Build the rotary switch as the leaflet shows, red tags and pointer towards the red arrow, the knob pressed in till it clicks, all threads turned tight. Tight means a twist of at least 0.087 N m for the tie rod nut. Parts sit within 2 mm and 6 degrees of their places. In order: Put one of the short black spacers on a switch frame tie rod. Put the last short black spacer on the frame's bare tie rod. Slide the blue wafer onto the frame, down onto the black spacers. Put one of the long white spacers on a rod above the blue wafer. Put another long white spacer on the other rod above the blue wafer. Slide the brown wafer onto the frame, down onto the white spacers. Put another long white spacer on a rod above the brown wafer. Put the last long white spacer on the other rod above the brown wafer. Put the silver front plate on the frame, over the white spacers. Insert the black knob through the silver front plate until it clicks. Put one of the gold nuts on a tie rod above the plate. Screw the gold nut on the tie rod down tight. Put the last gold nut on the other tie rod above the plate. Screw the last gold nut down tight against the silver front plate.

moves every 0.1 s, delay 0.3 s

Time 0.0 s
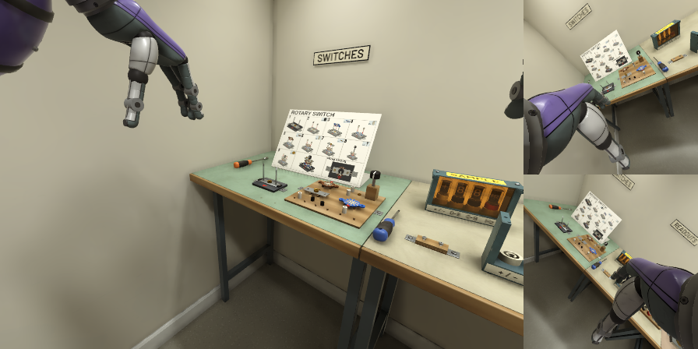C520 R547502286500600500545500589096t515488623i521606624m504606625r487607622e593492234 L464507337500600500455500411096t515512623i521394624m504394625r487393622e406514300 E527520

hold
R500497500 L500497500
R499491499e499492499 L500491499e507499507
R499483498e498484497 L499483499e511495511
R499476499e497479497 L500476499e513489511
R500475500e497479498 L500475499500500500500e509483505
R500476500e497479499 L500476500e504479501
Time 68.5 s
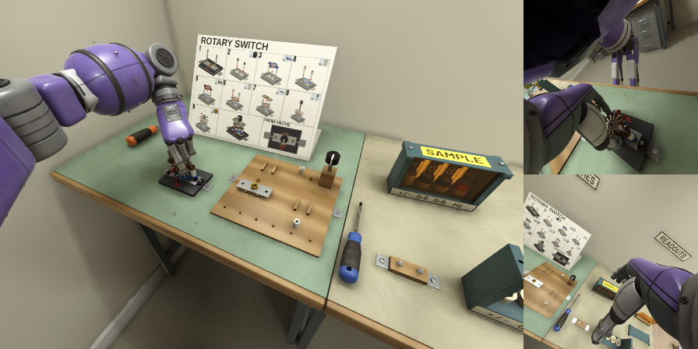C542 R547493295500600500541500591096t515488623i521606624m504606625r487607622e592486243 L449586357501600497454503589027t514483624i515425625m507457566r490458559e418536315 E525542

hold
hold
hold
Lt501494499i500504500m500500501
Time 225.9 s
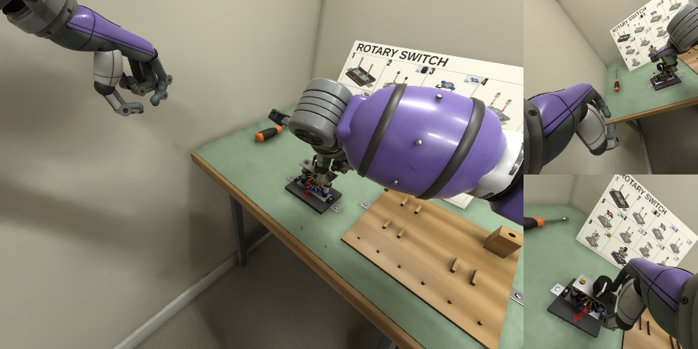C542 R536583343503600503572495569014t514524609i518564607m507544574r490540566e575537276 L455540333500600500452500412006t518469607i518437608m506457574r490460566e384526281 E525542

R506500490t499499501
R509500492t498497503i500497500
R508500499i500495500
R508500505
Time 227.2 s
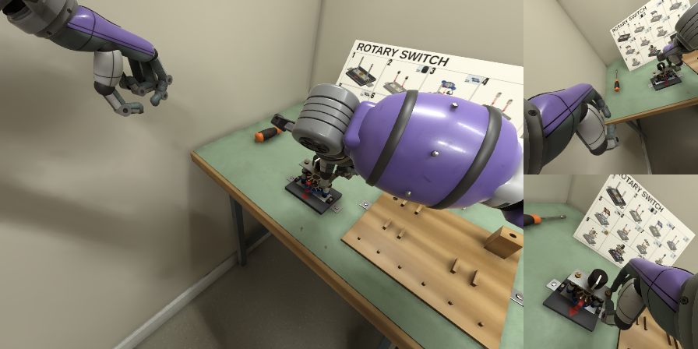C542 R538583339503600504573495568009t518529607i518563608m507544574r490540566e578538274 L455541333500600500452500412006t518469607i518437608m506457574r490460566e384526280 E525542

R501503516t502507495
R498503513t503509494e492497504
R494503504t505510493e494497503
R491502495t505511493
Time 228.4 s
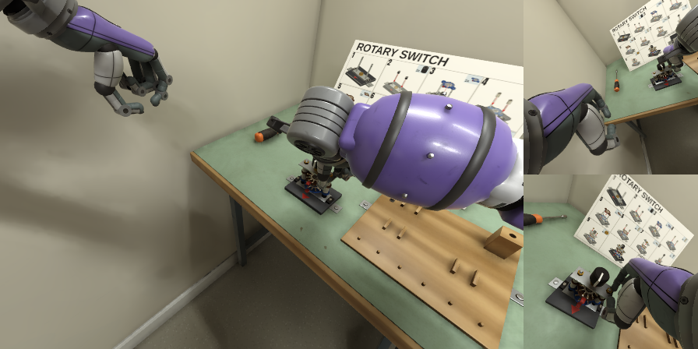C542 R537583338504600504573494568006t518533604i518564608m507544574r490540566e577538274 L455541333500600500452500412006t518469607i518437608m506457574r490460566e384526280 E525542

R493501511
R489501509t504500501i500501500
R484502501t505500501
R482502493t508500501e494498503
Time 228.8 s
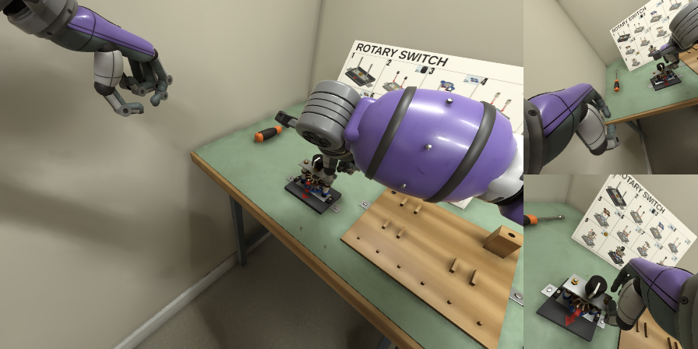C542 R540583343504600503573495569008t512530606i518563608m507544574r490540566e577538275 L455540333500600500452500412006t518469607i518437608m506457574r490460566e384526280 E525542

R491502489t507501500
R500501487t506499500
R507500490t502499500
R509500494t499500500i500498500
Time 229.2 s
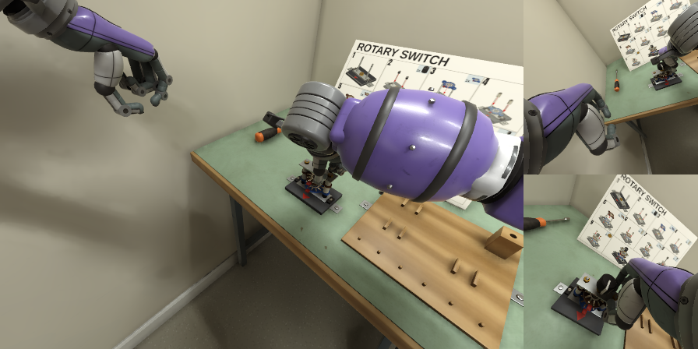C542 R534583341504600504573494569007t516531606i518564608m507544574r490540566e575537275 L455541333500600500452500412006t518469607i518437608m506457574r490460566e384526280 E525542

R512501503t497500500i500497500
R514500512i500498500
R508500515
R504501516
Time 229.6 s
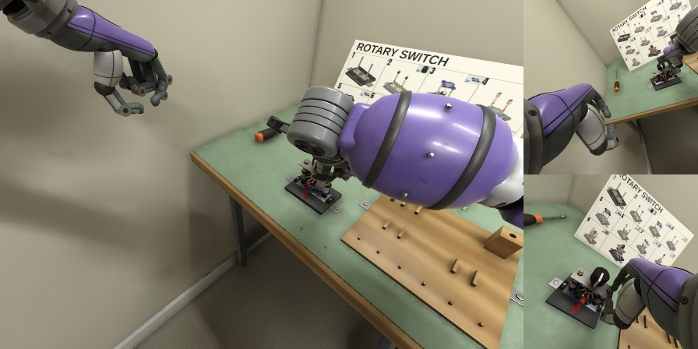C542 R537583338504600504573494568009t519530607i518564608m507544574r490540566e577537274 L455541333500600500452500412006t518469607i518437608m506457574r490460566e384526280 E525542

R500503515
R497503512t504507496i500501500
R493503504t505508495
R491503495t506509494
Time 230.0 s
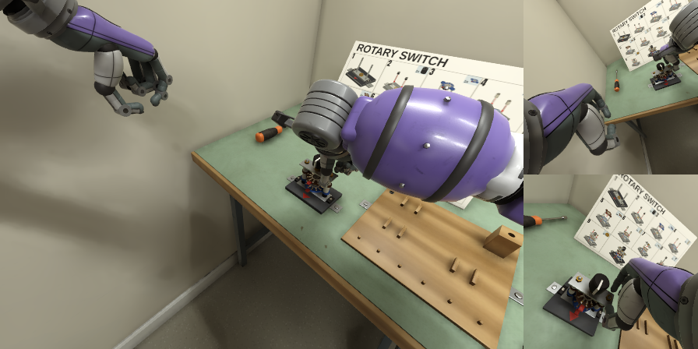C542 R538582342504600503572495569015t514524611i518563608m507544574r490540566e577537276 L455540333500600500452500412006t518469607i518437608m506457574r490460566e384526281 E525542

R494502489
R500500487t502506495
R506500490t499500500e510498495
R509501494i500497500e510497495
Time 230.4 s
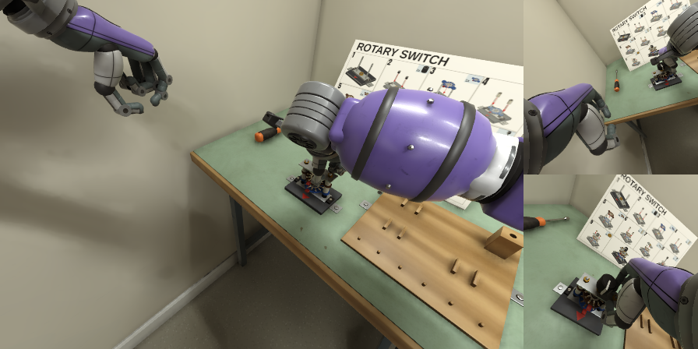C542 R535583342504600503573495568010t517528607i518564608m507544574r490540566e574538276 L455541333500600500452500412006t518469607i518437608m506457574r490460566e384526280 E525542

R512501504t498497503
R514500512i500498500
R508500515
R500501513
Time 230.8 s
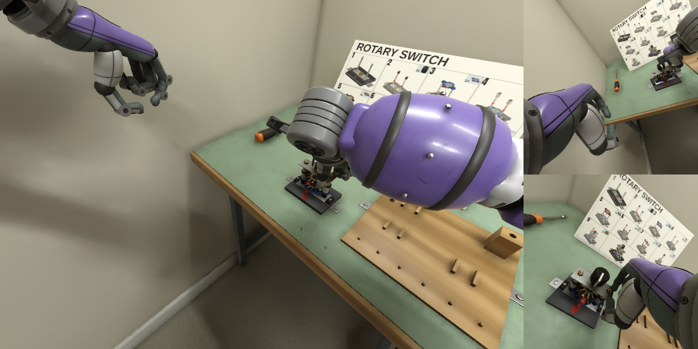C542 R536583338504600504573494568007t519532604i518565608m507544574r490540566e577537274 L455541333500600500452500412006t518469607i518437608m506457574r490460566e384526280 E525542

R494501511i500501500
R490502508
R485502501t508500500
R482502493t510500500
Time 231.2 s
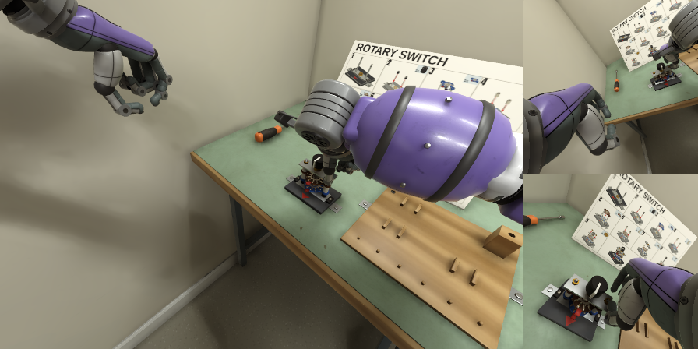C542 R539583343504600503573495569008t512530606i518563608m507544574r490540566e577537275 L455540333500600500452500412006t518469607i518437608m506457574r490460566e384526281 E525542

R491502489t507501500
R500501487t504500500
R507500489t499500500
R510501493e510497495
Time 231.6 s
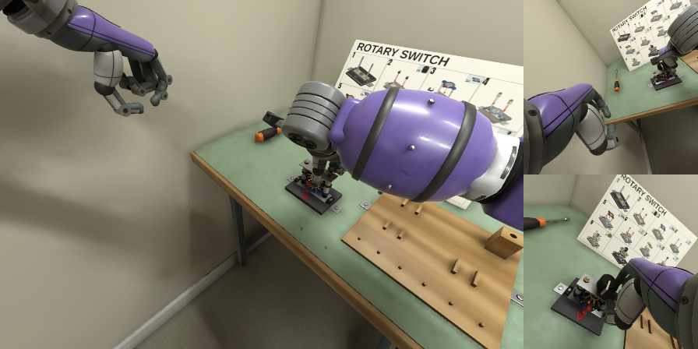C542 R534583341504600504573494569008t518530606i518564608m507544574r490540566e574538276 L455541333500600500452500412006t518469607i518437608m506457574r490460566e384526280 E525542

R513501503t497500500i500497499
R514500512i500498500
R508500515
R504501516
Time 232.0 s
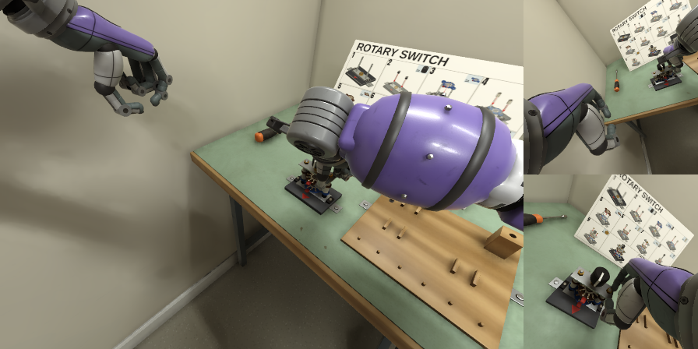C542 R537583338504600504573494568008t519530606i518564608m507544574r490540566e577538274 L455541333500600500452500412006t518469607i518437608m506457574r490460566e384526280 E525542

R500503516t502505497i500501500
R498503514
R497503507t505508495
R497503501t506509494
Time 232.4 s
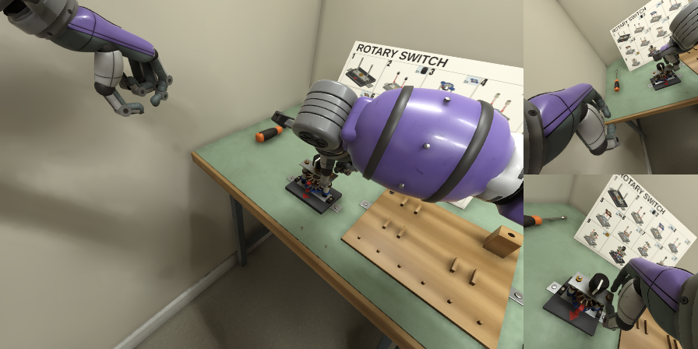C542 R538583342504600503572495569014t513524610i518563608m507544574r490540566e577537276 L455540333500600500452500412006t518469607i518437608m506457574r490460566e384526281 E525542

R499502499t506510495
Rt505509495
Rt503509496
R501500502t502509495
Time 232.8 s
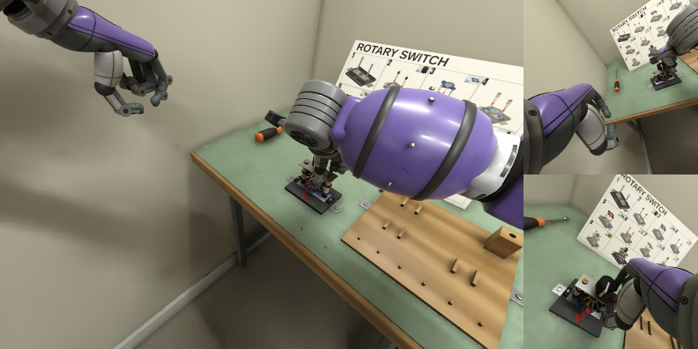C542 R536583343504600503573495569014t516525608i518564608m507544574r490540566e574538276 L455541333500600500452500412006t518469607i518437608m506457574r490460566e384526280 E525542

R500500502t501510495
R497499499i500499501
R495499496t501510496
R498499493500500501500t500504499
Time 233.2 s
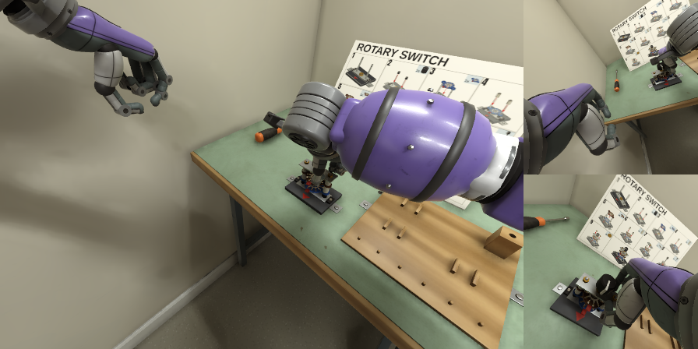C542 R535583342504600503573495569011t519528606i518564607m507544574r490540566e574538276 L455541333500600500452500412006t518469607i518437608m506457574r490460566e384526280 E525542

R502500490t498496503
R507500490t498494504
R510501492t498495503e510498495
R513501502i500497499e508497496
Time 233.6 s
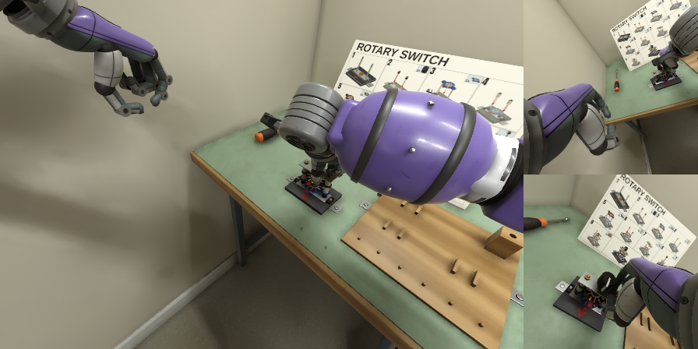C542 R534583340504600504573495569002t520537602i518564608m507544574r490540566e574538276 L455541333500600500452500412006t518469607i518437608m506457574r490460566e384526280 E525542

R514501512i500498499e504497498
R508500515
R499500513
R493501511i500501500
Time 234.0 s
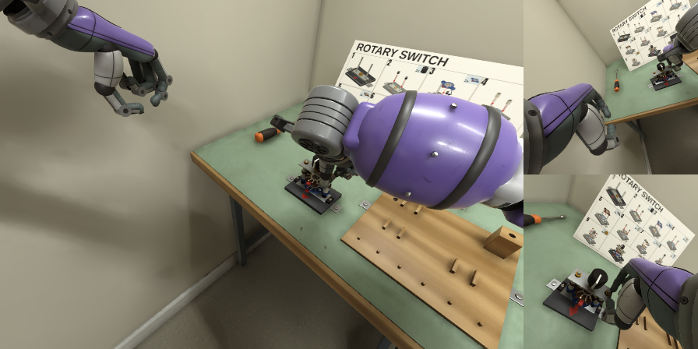C542 R538583339504600504573495568007t518531606i518563608m507544574r490540566e578538274 L455541333500600500452500412006t518469607i518437608m506457574r490460566e384526280 E525542

R490501509
R485502501t506501499
R484502494t508502499
R492501488t506501499
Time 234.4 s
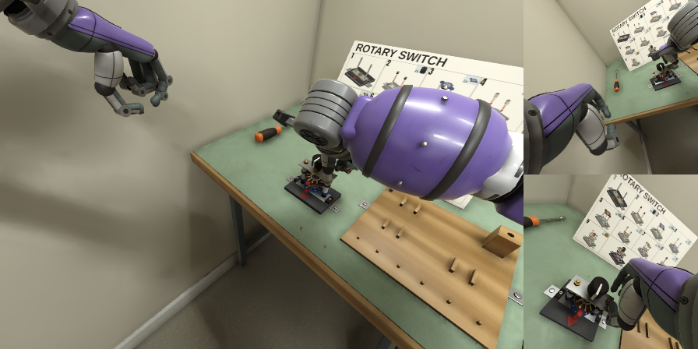C542 R539583343504600503573495569008t511530607i518563608m507544574r490540566e576537276 L455541333500600500452500412006t518469607i518437608m506457574r490460566e384526281 E525542

R500500486
R506500489t501499500
R510501494t498500500i500497499
R513501503i500496499
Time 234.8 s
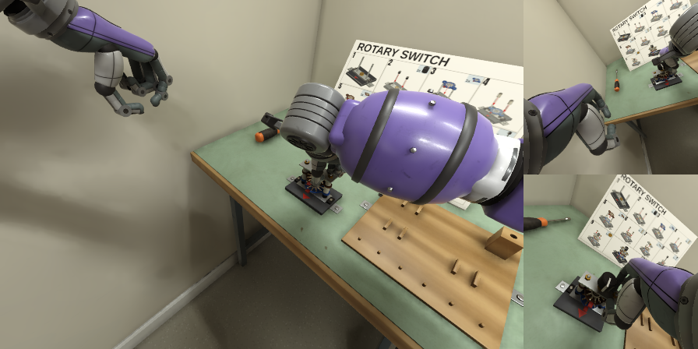C542 R534583340503600504572495569008t519531606i518565608m507544574r490540566e575538276 L455541333500600500452500412006t518469607i518437608m506457574r490460566e384526280 E525542

R514500512e503496499
R508500515
R504500516t500503499i500501500
R500502515i500501500
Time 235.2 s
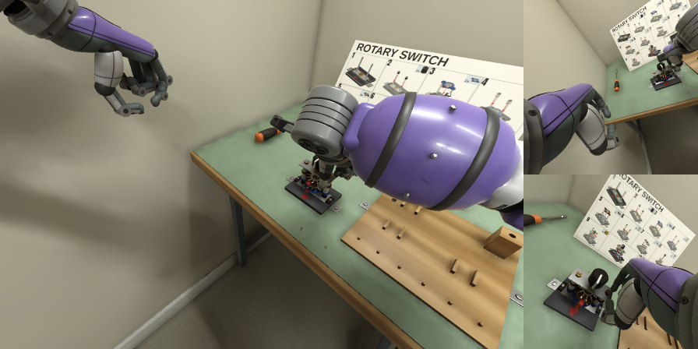C542 R537583339504600504573495569009t518530606i518564608m507544574r490540566e578538274 L455541333500600500452500412006t518469607i518437608m506457574r490460566e384526280 E525542

R497502512t503507496
R492503503t505509495
R490503494t505510494
R494501488t504509495
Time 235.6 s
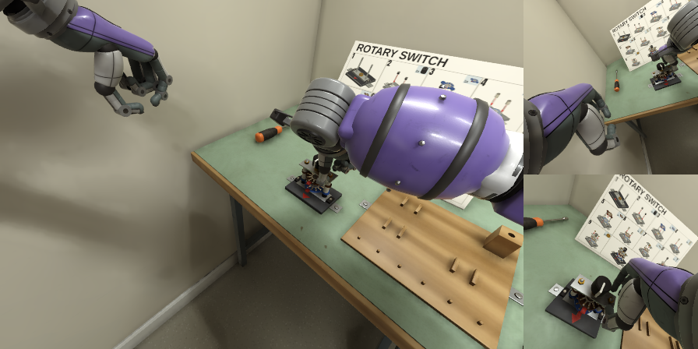C542 R537582343503600503572496569016t514523611i518564608m507544574r490540566e576537276 L455541333500600500452500412006t518469607i518437608m506457574r490460566e384526281 E525542

R500499487t502506496
R506500490t500500501
R510501494t499497502i500497499
R513501503i500496499
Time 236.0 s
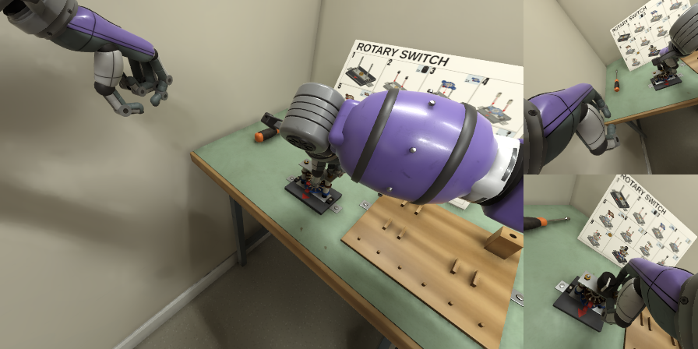C542 R534583340504600504573495569007t519532605i518564607m507544574r490540566e574538276 L455541333500600500452500412006t518469607i518437608m506457574r490460566e384526280 E525542

R514500512t499498501e503495499
R508500515i500499500
R500500513i500501500
R496502512
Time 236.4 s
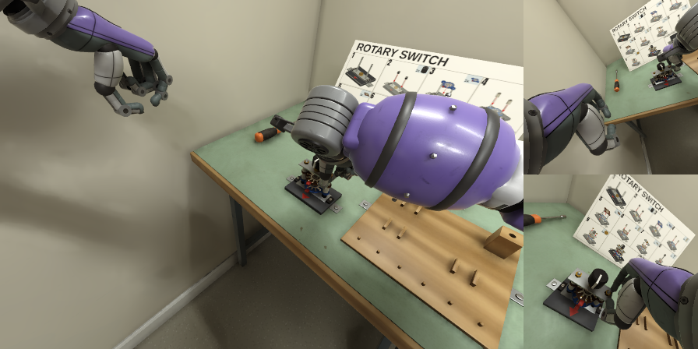C542 R538583339503600504573495568008t518531606i518563608m507544574r490540566e578538274 L455541333500600500452500412006t518469607i518437608m506457574r490460566e384526280 E525542

R492502509
R488502501t505503498
R487502492t504503498
R492501486
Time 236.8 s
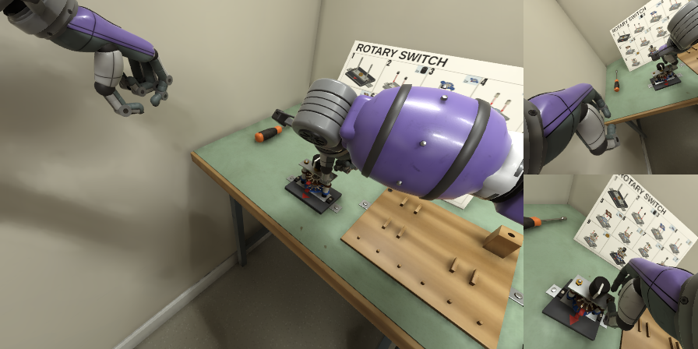C542 R538583343504600503572495569010t513528608i518564608m507544574r490540566e576537276 L455541333500600500452500412006t518469607i518437608m506457574r490460566e384526281 E525542

R500500487
R507500491t499499500
R510500493i500496499
R513500503t499499501
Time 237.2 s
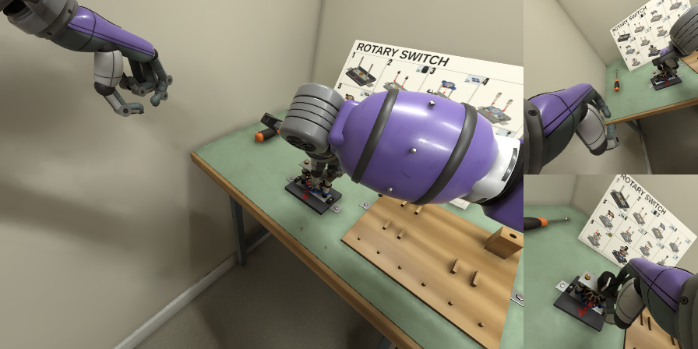C542 R534583340503600504572495569008t519531606i518566608m507544574r490540566e575538276 L455541333500600500452500412006t518469607i518437608m506457574r490460566e384526280 E525542

R514500512
R508500515e497497502
R499501513i500501500e493496504
R495502511
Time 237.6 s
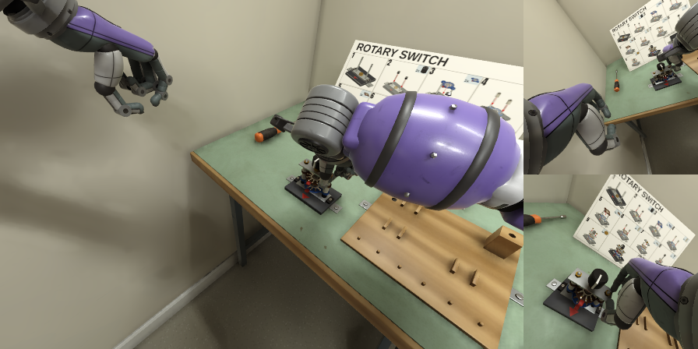C542 R538583340503600504573495568008t518530606i518563607m507544574r490540566e578538274 L455541333500600500452500412006t518469607i518437608m506457574r490460566e384526280 E525542

R494502509
R494502503t504504497
R494502498t503504497
R495501496
